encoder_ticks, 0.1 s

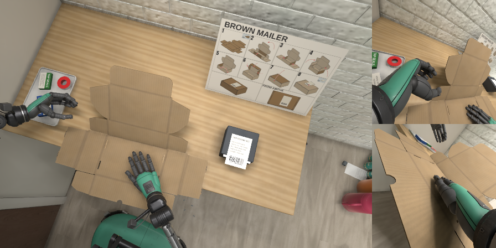R joints 28 26 -49 106 33 -45 0, 457 57 807, 19 24 -95, 59 75 30, 31, tips 56 104 75, 27 144 96, 5 155 100, -17 144 96, -40 123 85. L joints 21 46 10 83 90 -65 27, 564 376 971, 18 -87 -45, -95 -28 16, 37, tips 15 -22 124, 21 -74 125, 4 -74 125, -13 -75 122, -28 -77 110. Torso joints 257. Base. Camera 471 -118 1874, 23 10 -97, 41 -91 0
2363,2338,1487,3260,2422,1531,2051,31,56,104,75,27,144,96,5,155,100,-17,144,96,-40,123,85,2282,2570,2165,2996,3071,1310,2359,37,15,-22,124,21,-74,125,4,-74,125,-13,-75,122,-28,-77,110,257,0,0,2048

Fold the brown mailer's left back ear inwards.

2372,2330,1481,3243,2424,1500,2057,16,56,104,75,26,140,99,3,139,116,-17,143,97,-40,123,85,2277,2615,2137,3020,3034,1280,2256,40,15,-19,124,21,-75,125,4,-74,125,-13,-75,122,-28,-77,110,257,0,0,2048
